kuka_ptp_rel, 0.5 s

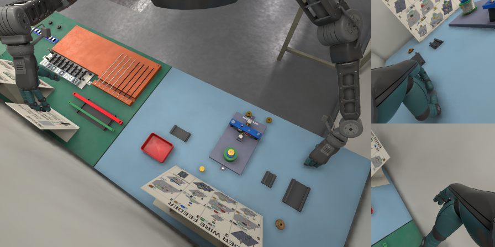R joints -30 59 47 129 66 -80 14, 405 -466 411, 0 0 -100, 100 0 0, 96, tips 15 -12 123, 21 106 124, 4 106 125, -13 107 122. L joints 23 51 -48 46 125 -40 -91, 487 501 -4, 4 -2 -100, -77 63 -4, 5, tips 18 -32 106, 18 -61 107, 7 -44 74, -10 -40 66. Torso joints 526. Base. Camera 751 64 974, -40 -12 -91, -6 99 -10

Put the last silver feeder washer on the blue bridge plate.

L: PTP_REL {A1 -0.03, A2 0.00, A3 0.03, A4 -0.03, A5 0.02, A6 -0.02, A7 -0.05}
L: GRIP(0.0)
L: SET_thumb({thumb_x 0.2, thumb_y -3.1, thumb_z -2.0})
L: SET_index({index_x 1.1, index_y 4.6, index_z -1.4})
L: SET_middle({middle_x 0.0, middle_y 0.0, middle_z -3.1})
L: SET_ring({ring_x 0.0, ring_y 0.0, ring_z -3.1})
